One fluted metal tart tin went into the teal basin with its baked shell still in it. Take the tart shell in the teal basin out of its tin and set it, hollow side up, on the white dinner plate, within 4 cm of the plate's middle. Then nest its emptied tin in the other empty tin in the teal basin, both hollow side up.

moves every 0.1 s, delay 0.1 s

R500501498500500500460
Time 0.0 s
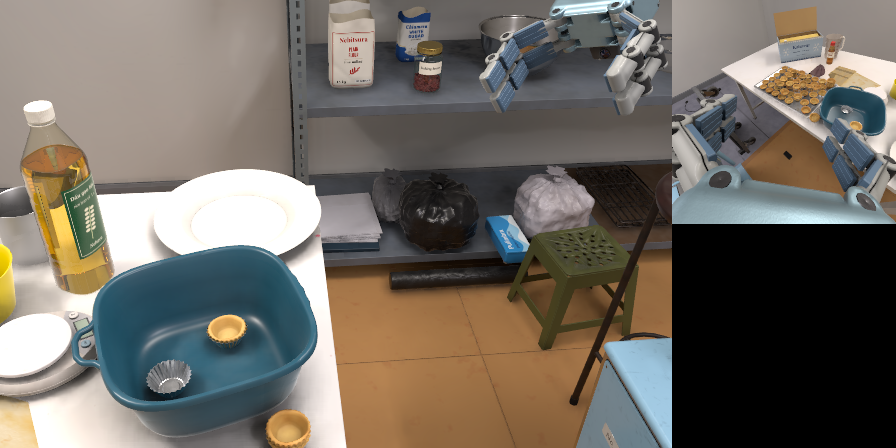C535 R552566397445543429435531569120

R496503499501500499460
R489506499502501499460
R478511500505503497460
R466517502507504495481
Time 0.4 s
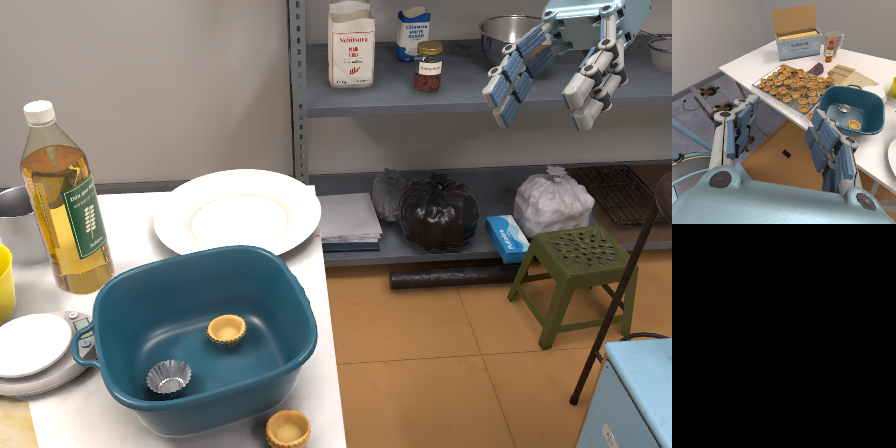C535 R547568397445547431437530571066

R458521503509505494500
R454523504510506493500
R454523504510506493500
R453524504510506494500
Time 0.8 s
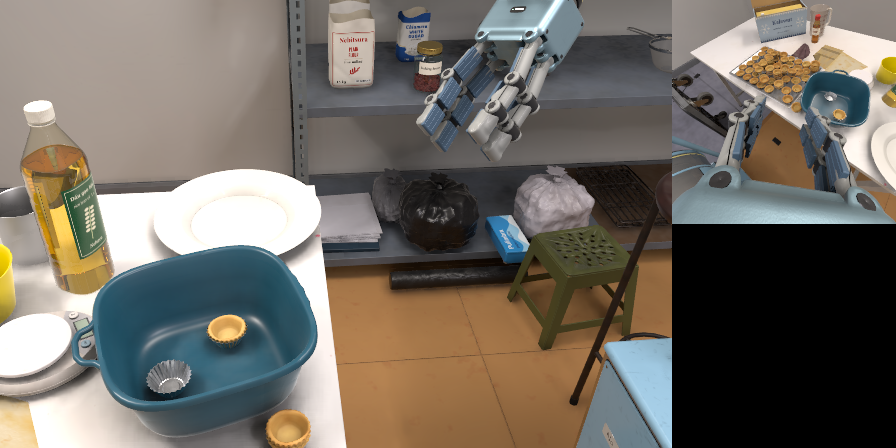C535 R528577399445561443445526580058

R453523503510506494500
R454523504510506493500
R454523504510506493500
R454523504510506494500
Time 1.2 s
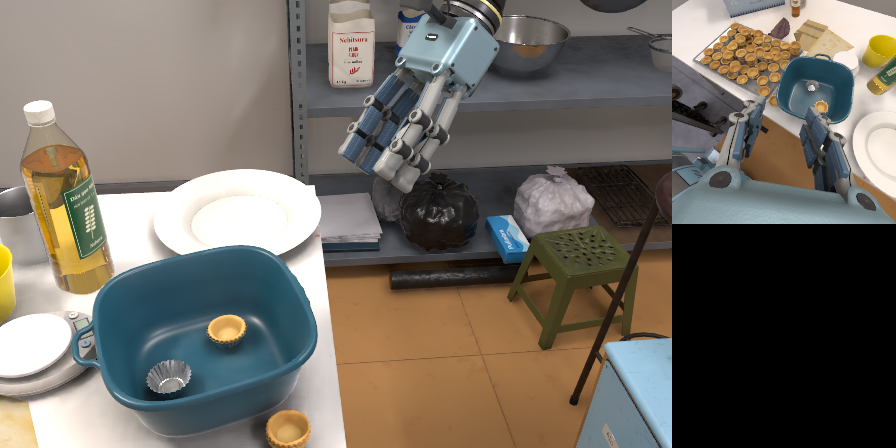C535 R507587401448573457455519587058

R454524504509506494500
R454524503509505494500
R455526503509505494500
R457527502509505495500
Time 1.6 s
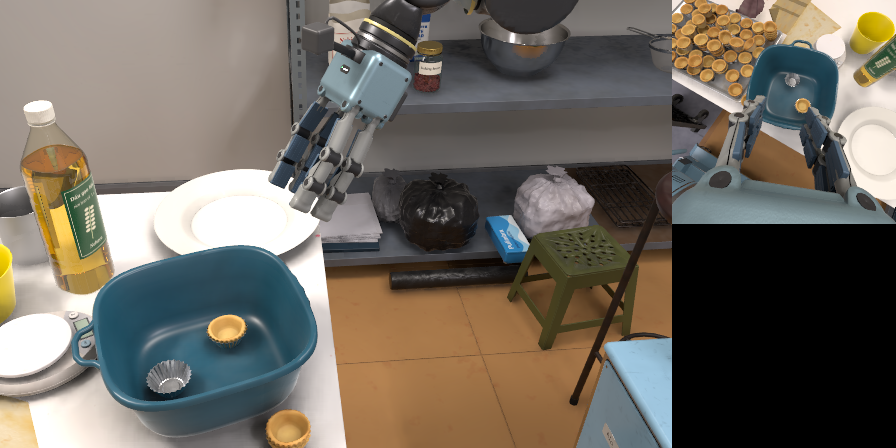C535 R487598404452583471463511592058

R458530503509505494500
R460533502510506493500
R465536501508505495500
R471539499505503497500
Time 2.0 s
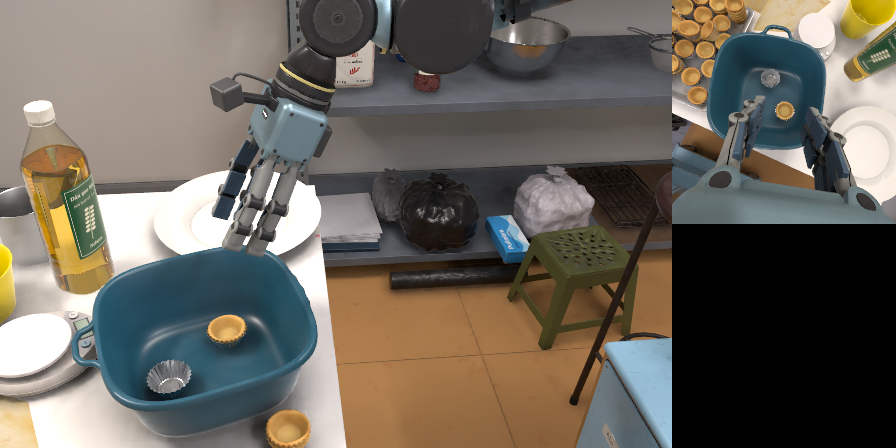C535 R470612405458590485471502596058

R479539498
R487535497
R494526497501500500500
R497517498
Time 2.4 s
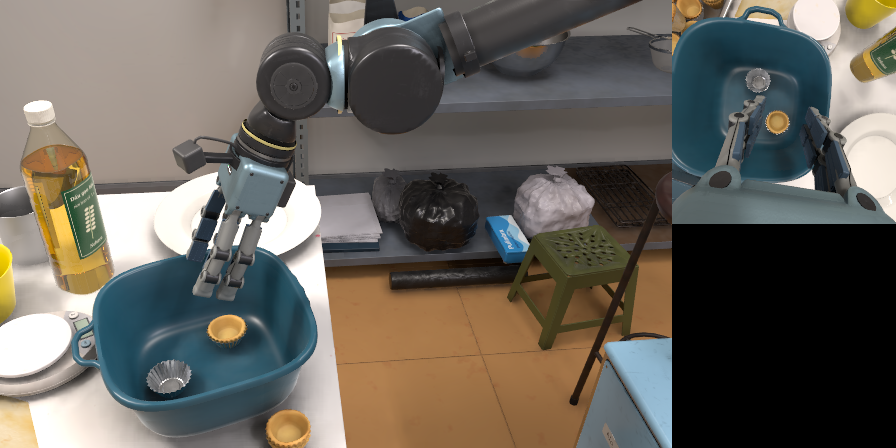C535 R463626405459591488472500596058

R498509498
R499504499
hold
hold
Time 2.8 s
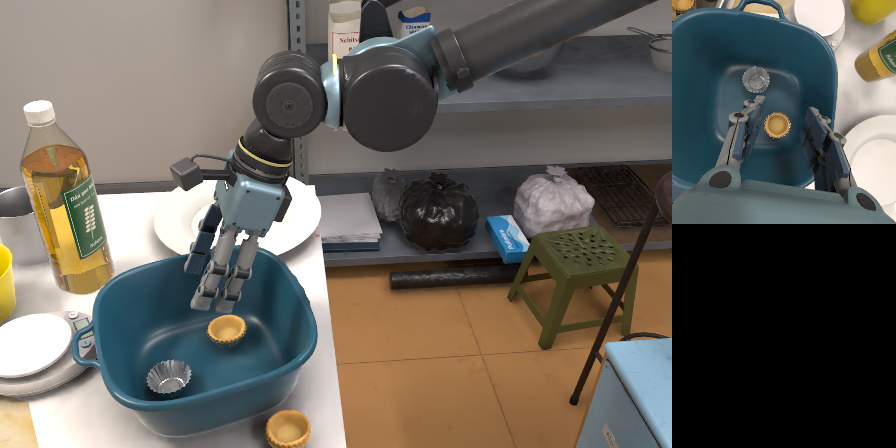C535 R463628404459591488472500596058

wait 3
R500501498
hold
hold
R501502499500500500460
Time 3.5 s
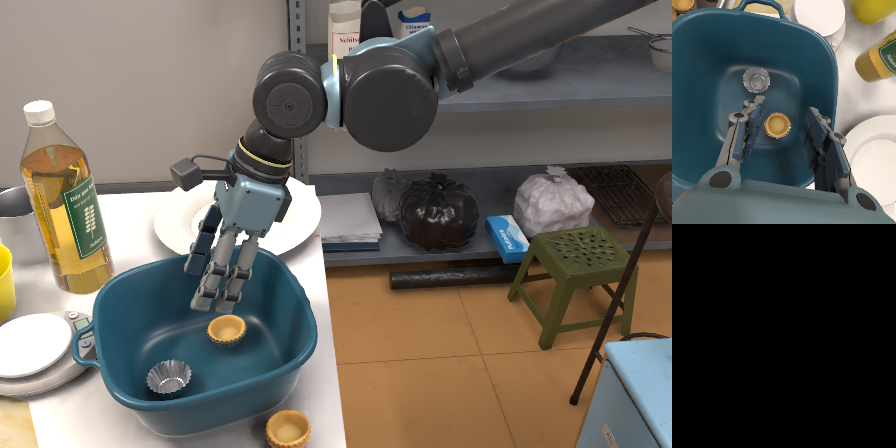C535 R463629404459591488472500596058

R500505499500500500460
R500508499500500500460
R500511498500500500460
R500512498
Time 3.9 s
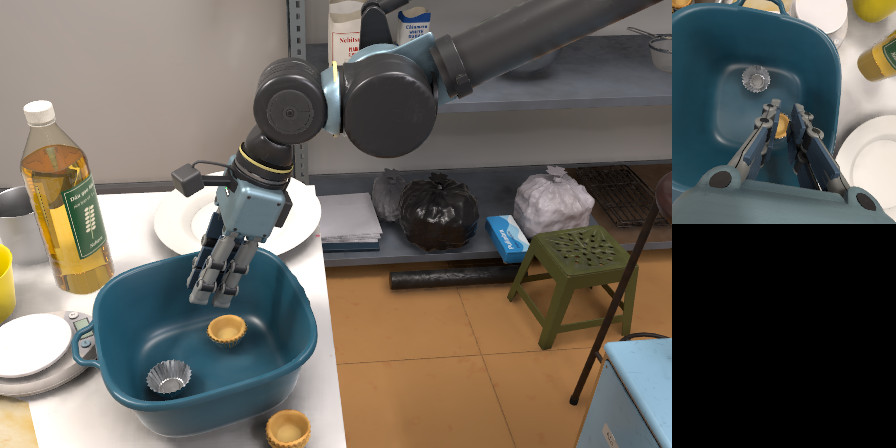C535 R463631404459591488472500596018

R500512499
R500512499
R500512498
R500512498
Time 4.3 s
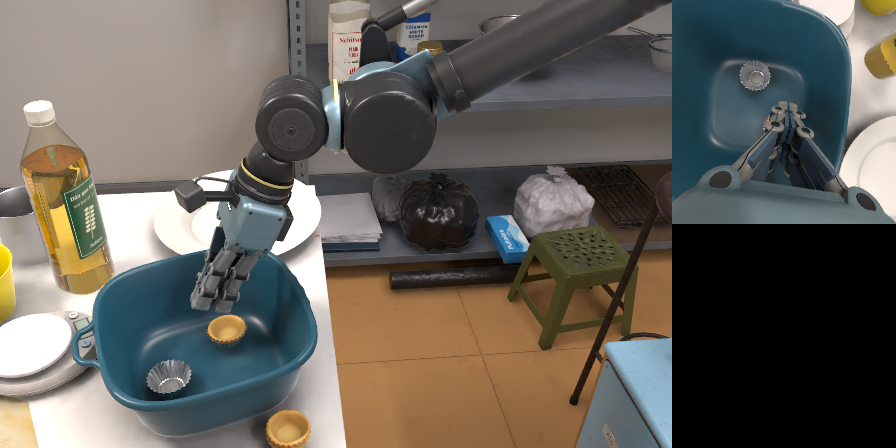C535 R463636404459590488472500596000

R500512499
R500512499
R500513499
R500514499
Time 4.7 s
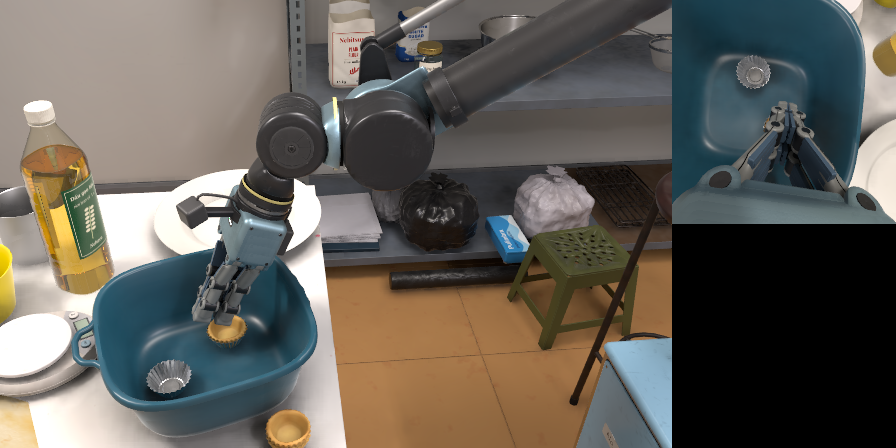C535 R463642404459590488472500596000

R500511499
R500508499
R500505499
hold
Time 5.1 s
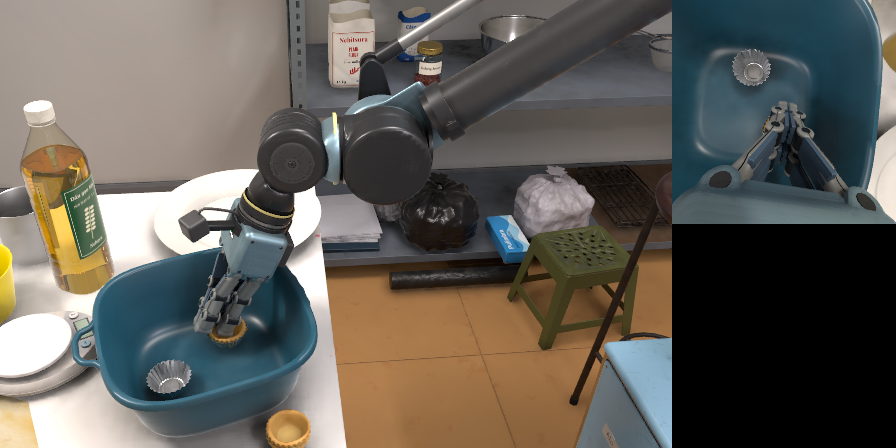C535 R463645404459591488472500596000

hold
R500500499500500500522
hold
hold
hold
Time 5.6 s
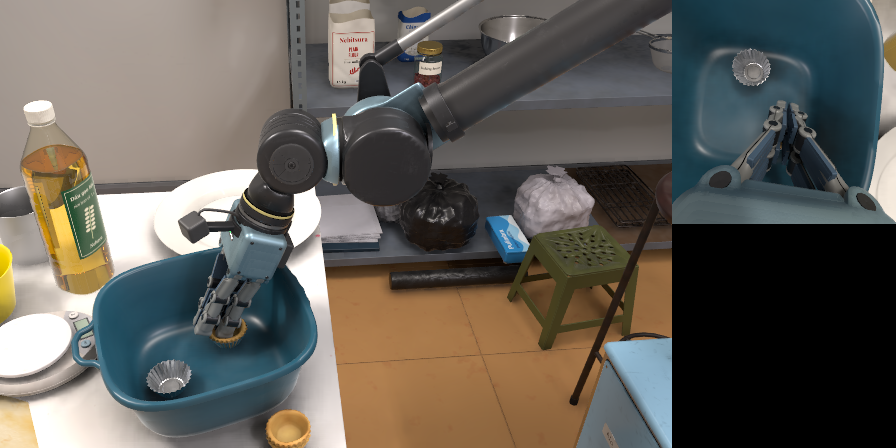C535 R463645404459590488472500596018

hold
R500500499
R500499499
R500497499
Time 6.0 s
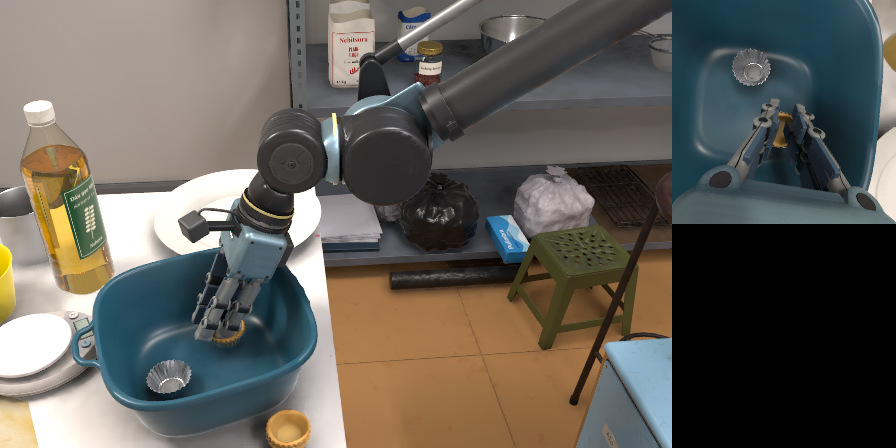C535 R463645404459591488472500596020

R500496499
R501496499
R501494499
R500488499
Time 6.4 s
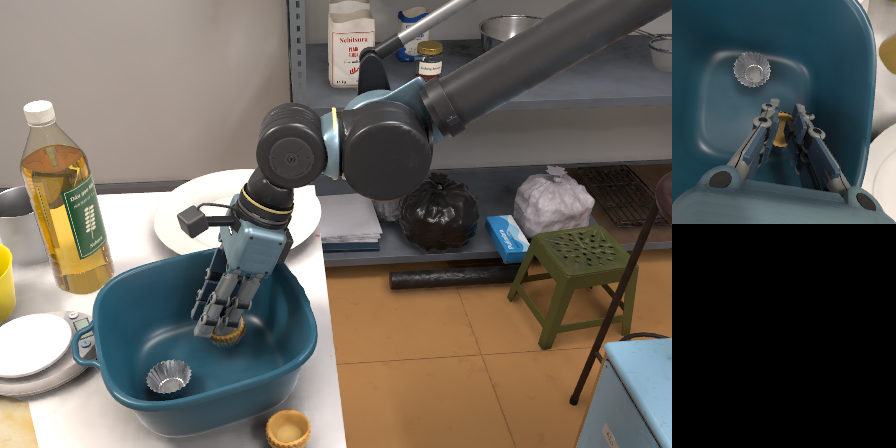C535 R463643404459591488472500596020

R499482499
R500484499
R500489499
R500495499
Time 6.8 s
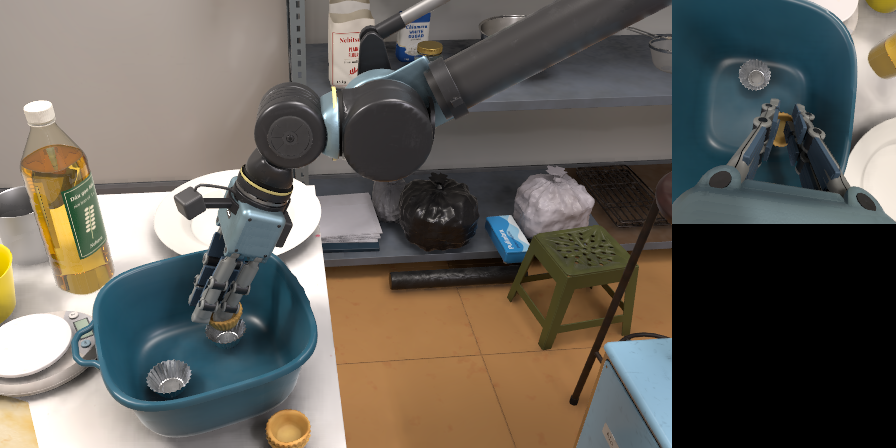C535 R463636404459591488472500596020

hold
hold
R500493499
R500483499
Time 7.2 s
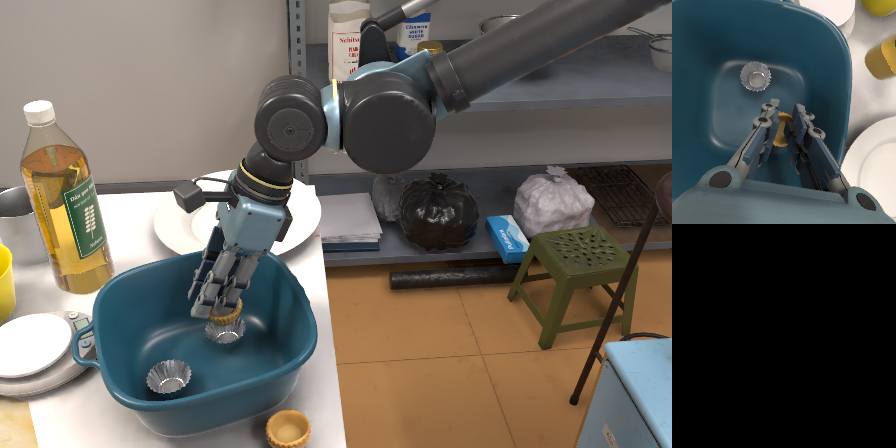C535 R463635404459591488472500596020

R500468500
R500458504
R500459518
R498468534
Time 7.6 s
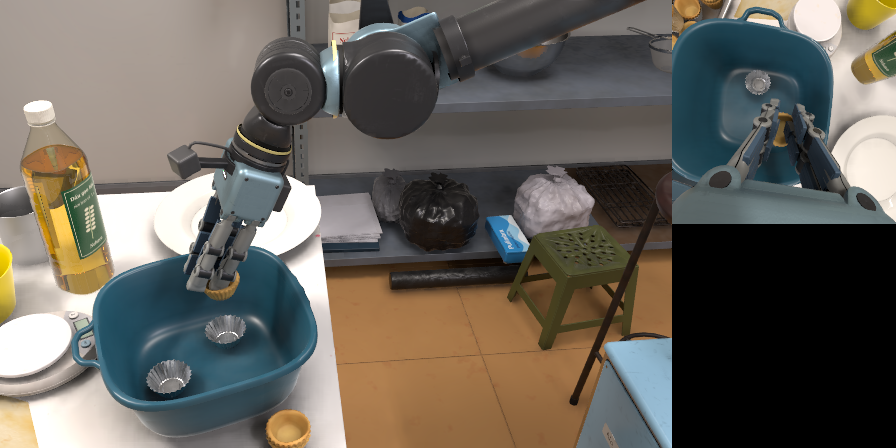C535 R463620405460591488472500596020

R497482546
R496495552
R496502554
R497503554
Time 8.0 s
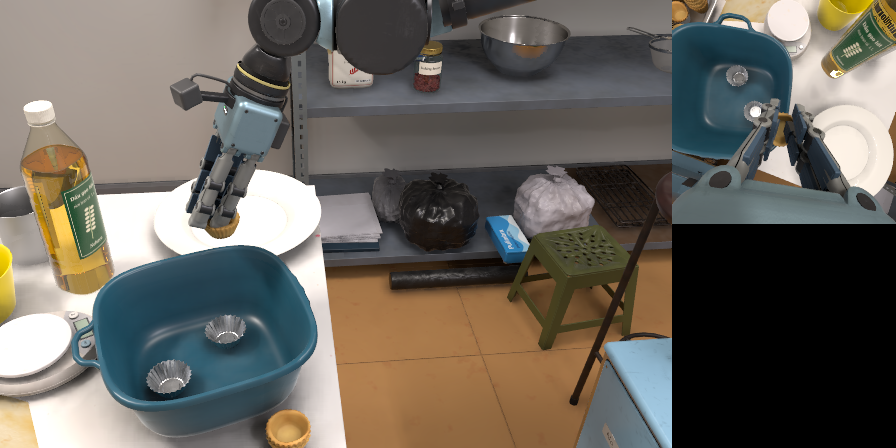C535 R462613426459591487472501596020

R497503554
R496505554501501500500
R496509553
R497515551
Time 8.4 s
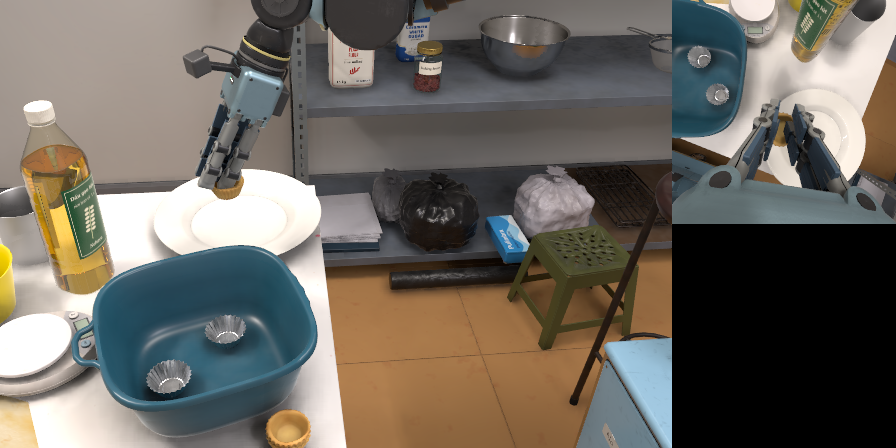C535 R460615450459591488472500596020

R497524545501500500500
R497533537
R498536524
R499534512
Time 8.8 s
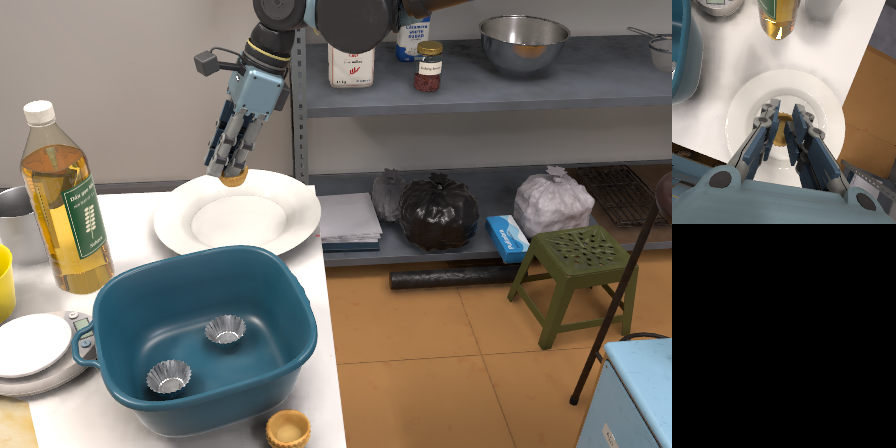C535 R459626468459591488472500596020

R500525505
R500515503
R500507501
hold
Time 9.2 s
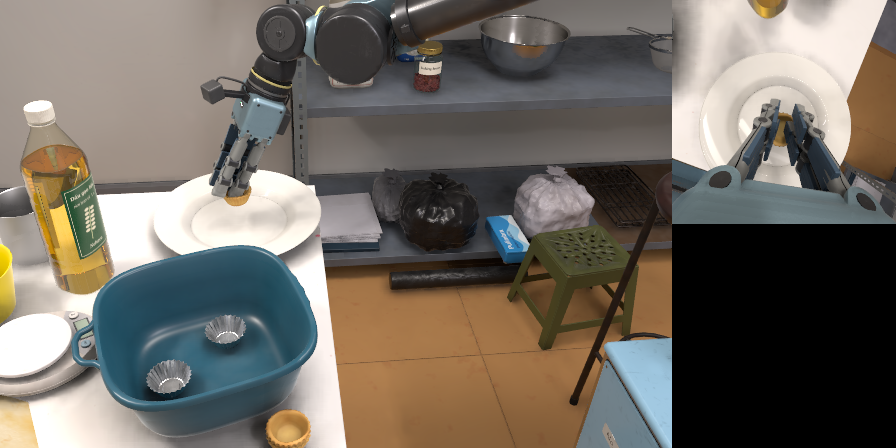C535 R459636471459591488472500596020

hold
hold
R500507498
R500514499
R500517499
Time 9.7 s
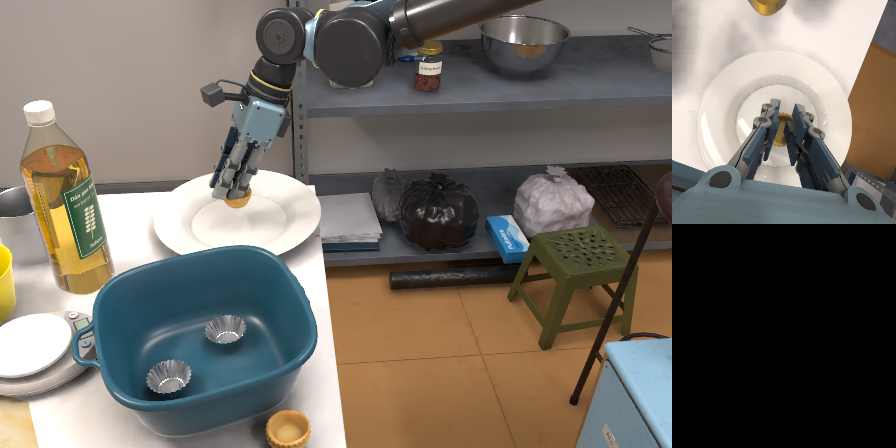C535 R459638471459591488472500596020

R500516499
R500513499
R500508499
hold
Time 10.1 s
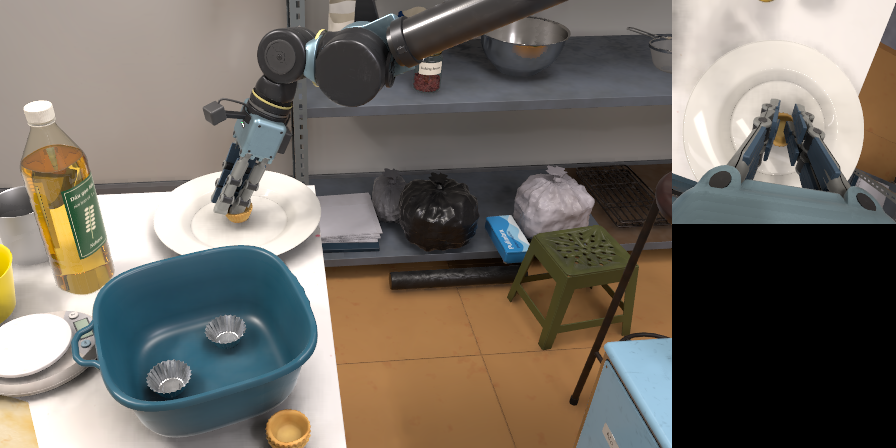C535 R459644471459591488472500596020

R500501499
R500501499500500500490
R500501499500500500490
R500500499500500500481
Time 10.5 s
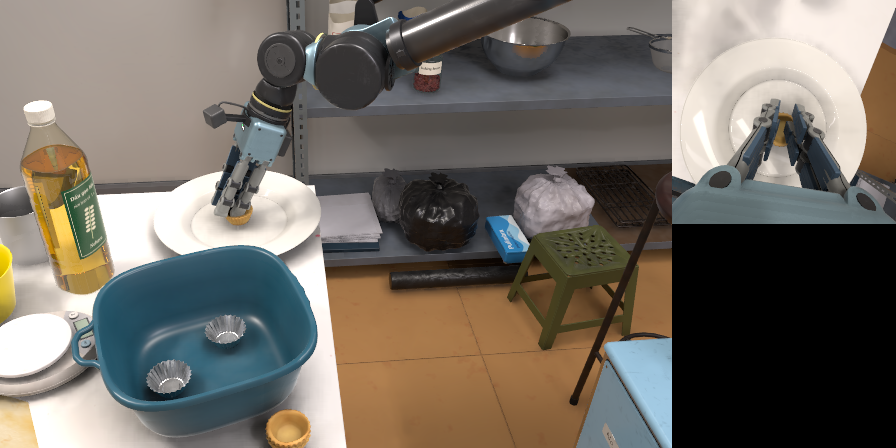C535 R459644471459591488472500596010

hold
hold
hold
hold
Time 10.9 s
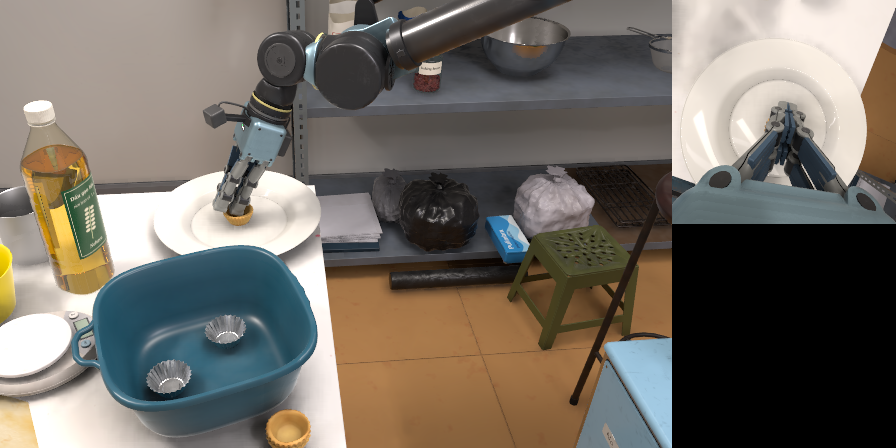C535 R459644471459591488472500596000

hold
R500493499501497499500
R501483498502494499500
R501470494502490498500
R501462489503485497540
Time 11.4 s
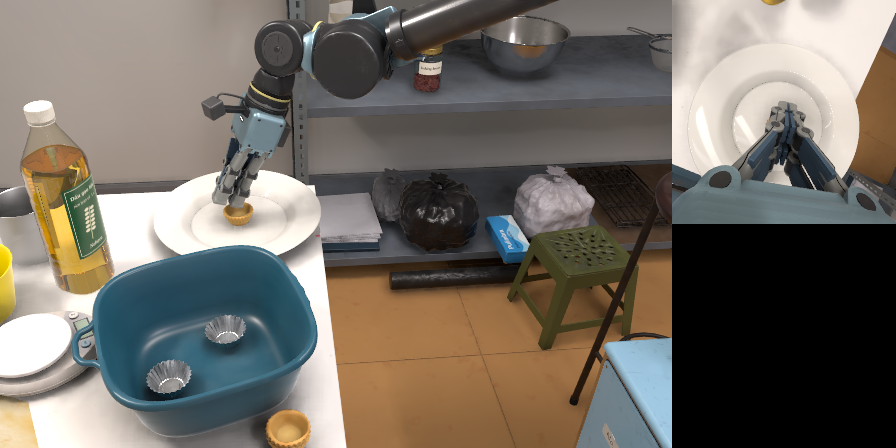C535 R459637470462592487464499593000

R501463482504483497540
R502470475504482497540
R503477467503482497540
R503482459503482496522
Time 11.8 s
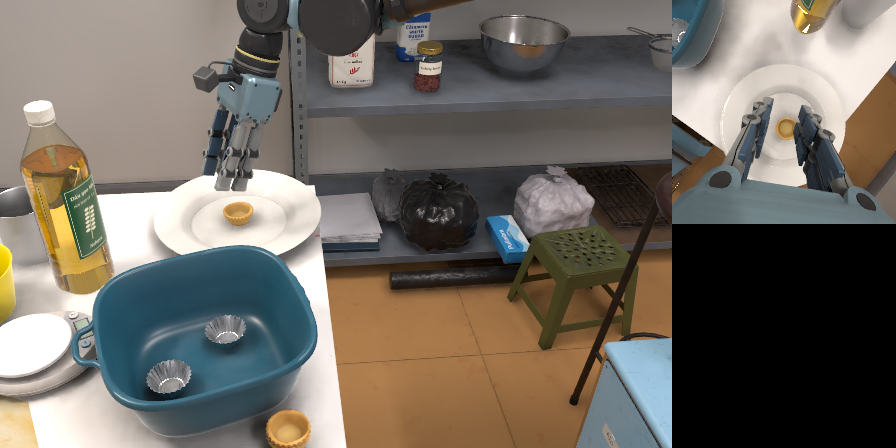C535 R460623460471594483441496580054

R504488451504483496500
R505493446503483497500
R505496445503483497500
R504498446503482497500
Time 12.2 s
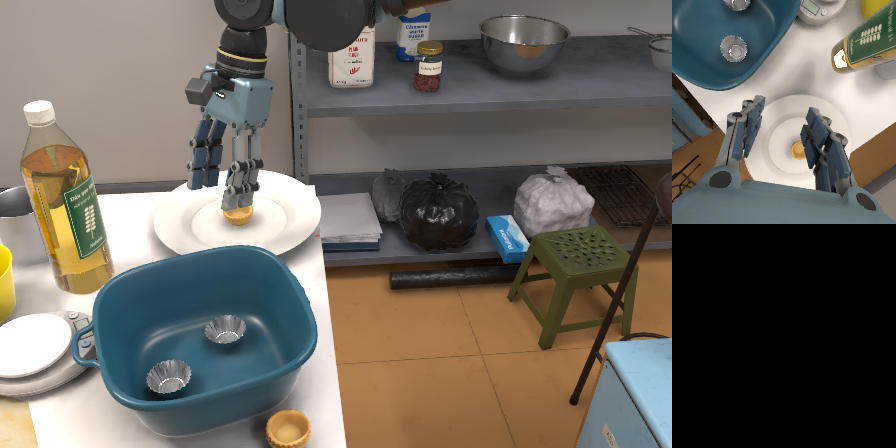C535 R462619438480596482422496562060

R504499446503482496500
R504500446503482496500
R505502446503482496500
R505505449503483497500
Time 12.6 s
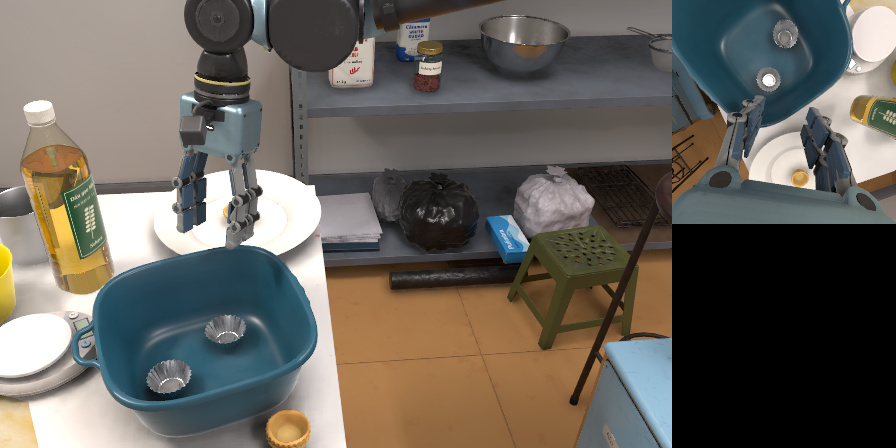C535 R463619415491598483408498539060

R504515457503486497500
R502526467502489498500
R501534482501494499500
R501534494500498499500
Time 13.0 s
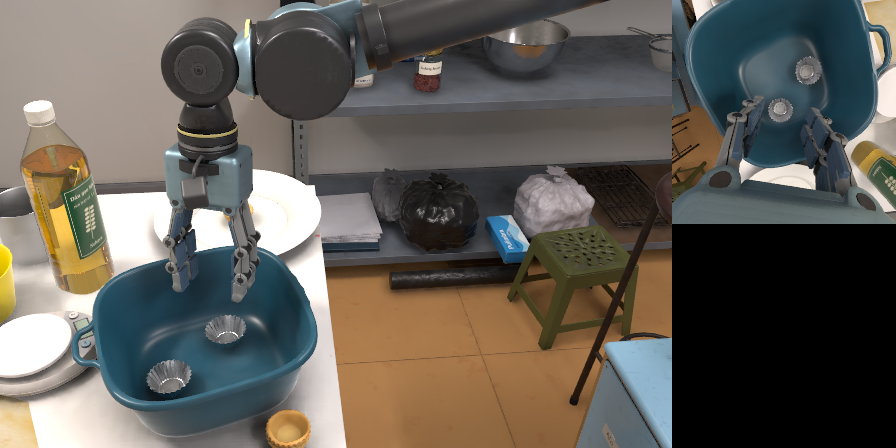C535 R465628401496599486403499523060

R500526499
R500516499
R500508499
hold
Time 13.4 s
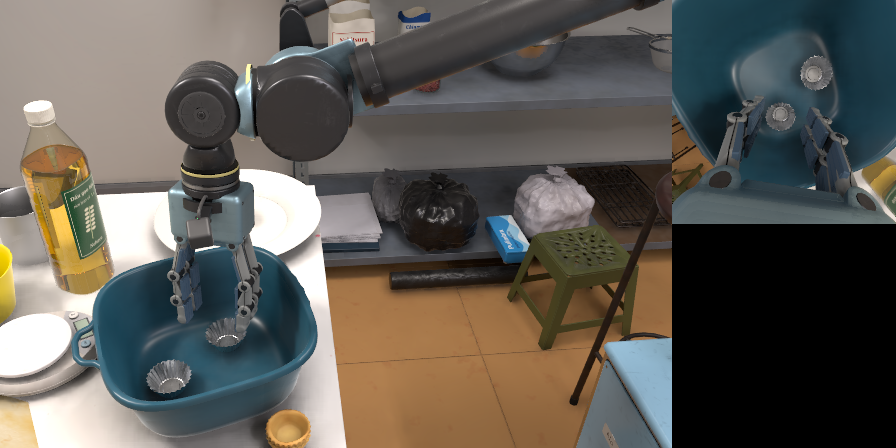C535 R464636401497599485403500523060

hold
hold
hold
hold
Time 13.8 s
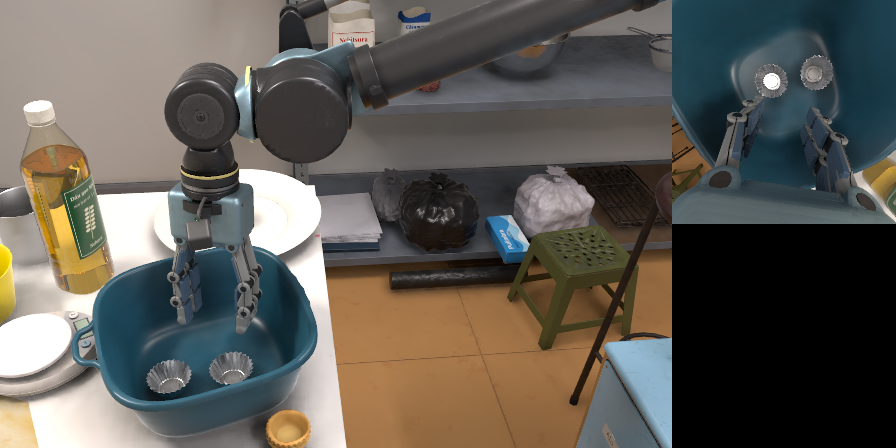C535 R464636401497599485403500523060

R501501498499503501500
R501501496498506501500
R501500493498510502500
R501501490497514503500
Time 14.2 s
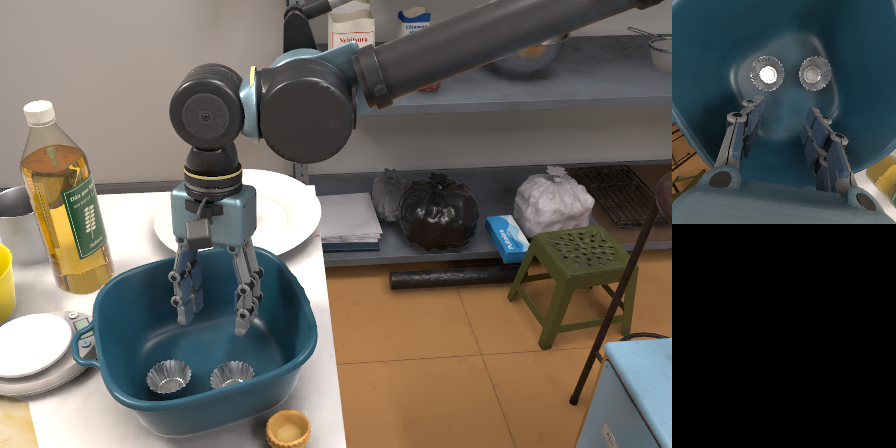C535 R465636399494598483405499531060

R503501488496517504500
R502501489496518504500
R502500489496517503500
R502501489496517503500
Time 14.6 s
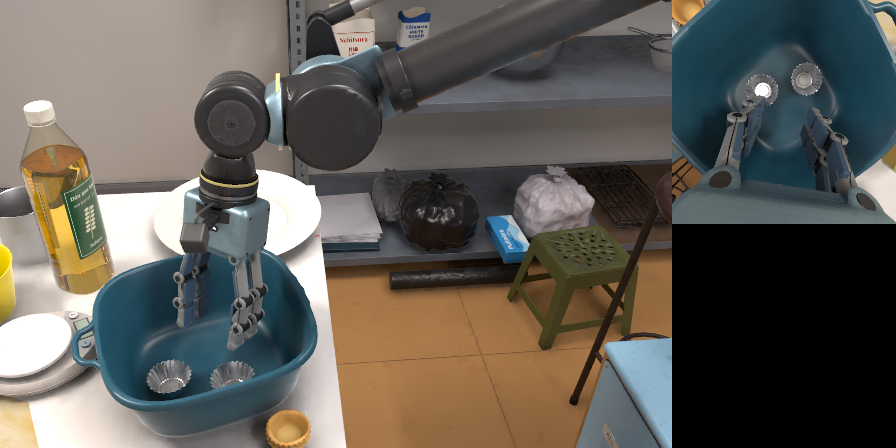C535 R465636395484597481416497554060

R502501489496517504500
R503500489495517504500
R503501489495518504500
R502501488496518503500
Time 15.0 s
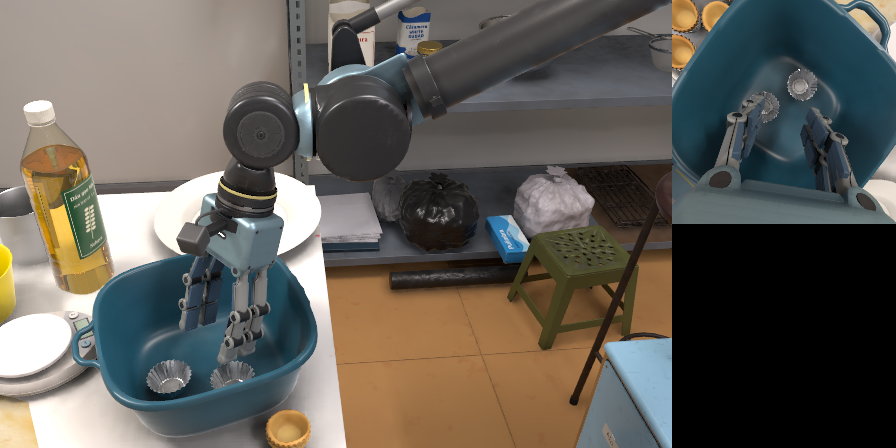C535 R466636390472594480436497577060

R502501488496517503500
R502501490496516504500
R502500491497514503500
R502500492497512502500
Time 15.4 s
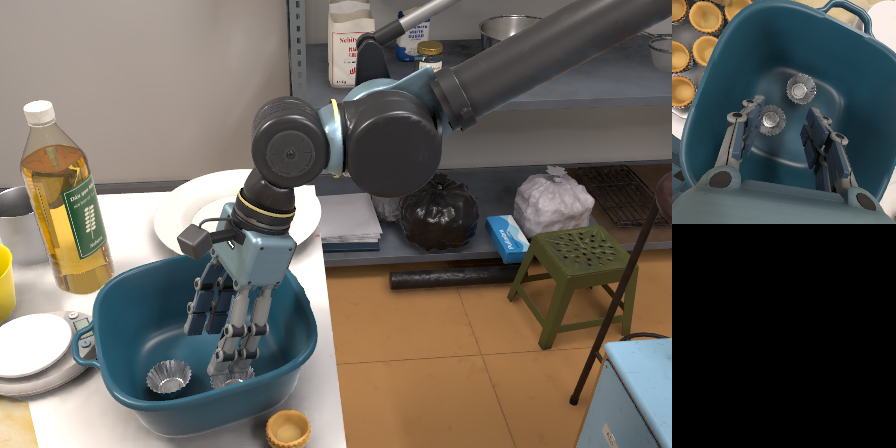C535 R467636386464592482454499589060

R501501494498508502500
R501501496499505501500
hold
R500501499
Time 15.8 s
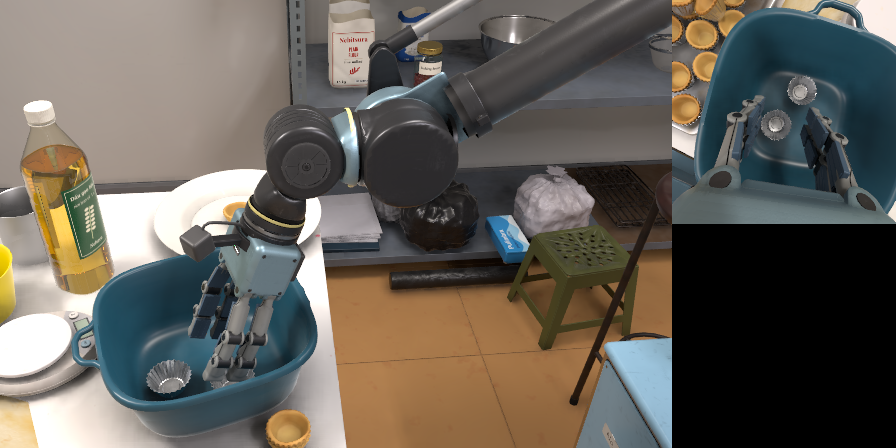C535 R467636385461591484462500592060

hold
hold
R500507497
R501512495
R501514495
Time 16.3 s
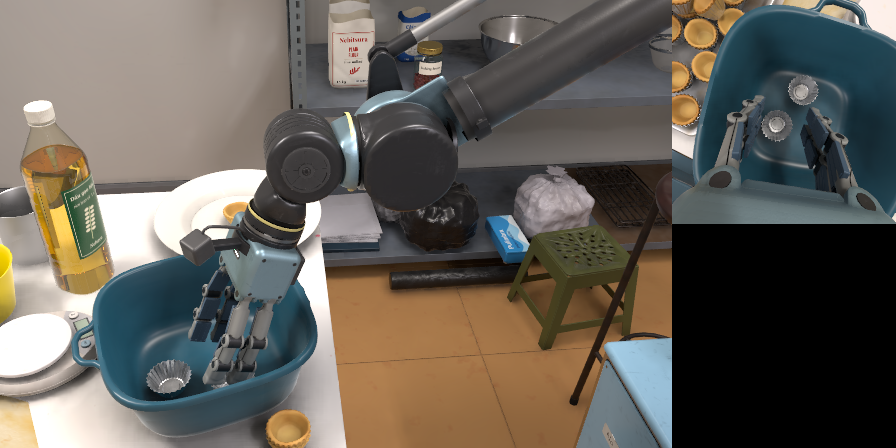C535 R468639384461591484462500592060

R501514497
R500512498
R500509499
R500506499
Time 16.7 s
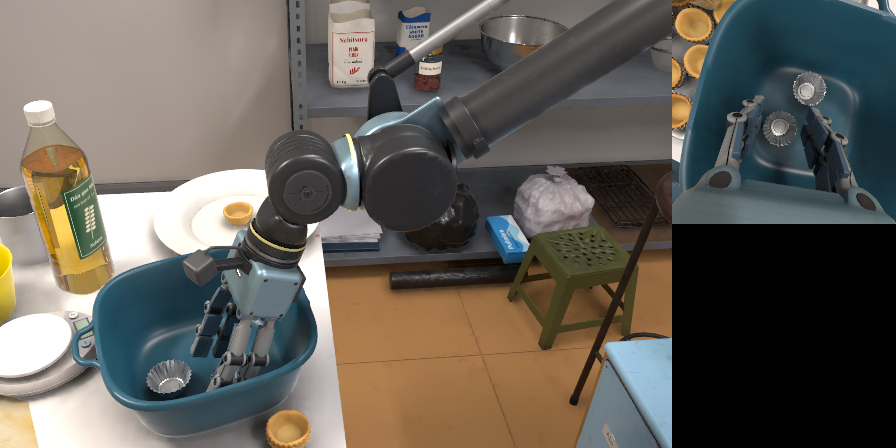C535 R468644383461591484462500592060

hold
hold
R500500499500500500488
hold
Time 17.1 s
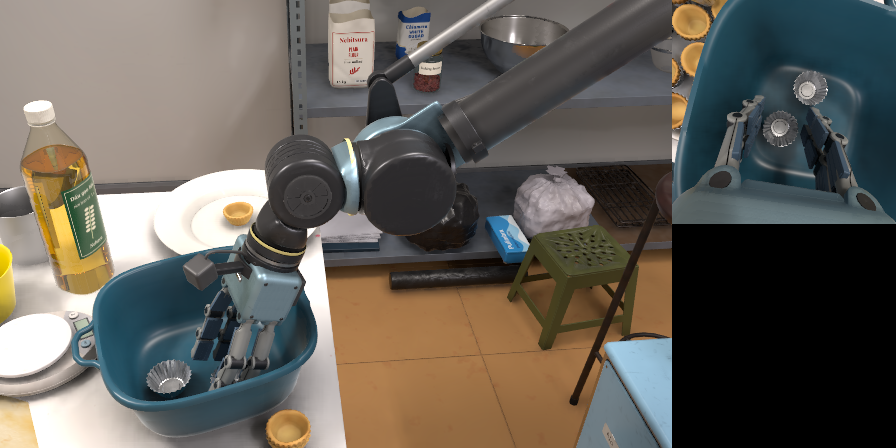C535 R468644383461591483462500592056

R500501499
hold
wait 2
R500493499
R498484499
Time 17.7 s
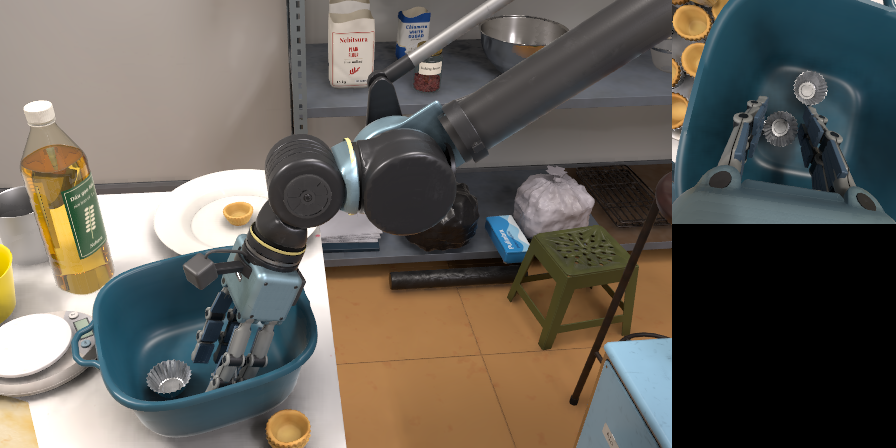C535 R468644383461591483462500592051

R486478500501501500500
R472478501
R464487501
R464497500
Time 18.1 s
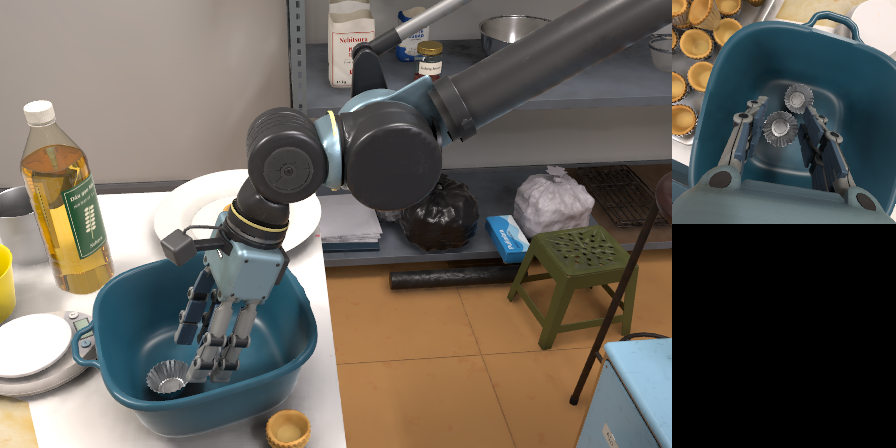C535 R460634384462591485462500593051

R474503500
R486506500500501501500
R494505500
hold
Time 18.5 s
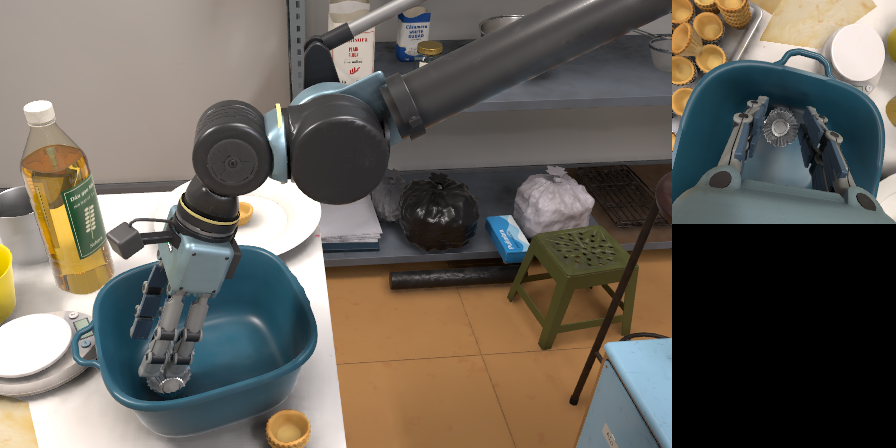C535 R450635384461591485463500593051

hold
hold
R499506498
R497512498
